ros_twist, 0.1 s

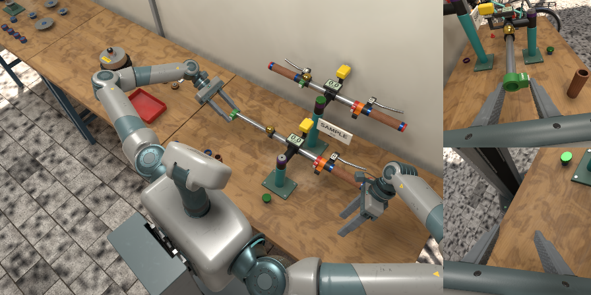R 413 -252 171, -47 19 -86, 83 43 -36, 71. L 495 353 163, 10 -84 -53, -99 -12 1, 50. Base. Camera -108 -372 1279, 34 47 -82, 73 -68 -9

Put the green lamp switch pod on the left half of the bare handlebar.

right_twist: {linear: {x: 0.000, y: 0.000, z: 0.000}, angular: {x: 0.00, y: 0.00, z: 0.00}}
right_gripper: {position: 0.071}
left_twist: {linear: {x: -0.001, y: -0.009, z: 0.004}, angular: {x: 0.00, y: 0.00, z: 0.00}}
left_gripper: {position: 0.040}
cmd_vel: {linear: {x: 0.000, y: 0.000}, angular: {z: 0.00}}
